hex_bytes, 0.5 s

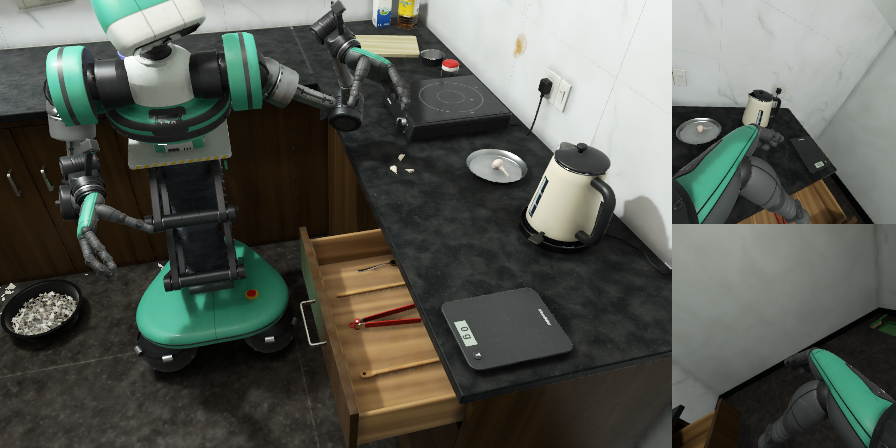R -403 694 731, 83 48 -30, -35 1 -94, 96, tips 15 -12 123, 21 106 124, 4 106 125, -13 107 122, -28 104 102. L 93 522 1004, 3 56 -83, -100 -2 -5, 96, tips 15 12 123, 21 -106 124, 4 -106 125, -13 -107 122, -28 -104 102. Camera 1052, 0 66 76, 100 0 0

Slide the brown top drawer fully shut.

82D80E7EF8107F180D0008008008008008008008008008008008008008008008008397FA7F67F97EA7F5000800800800800800800800800800800800800800800800
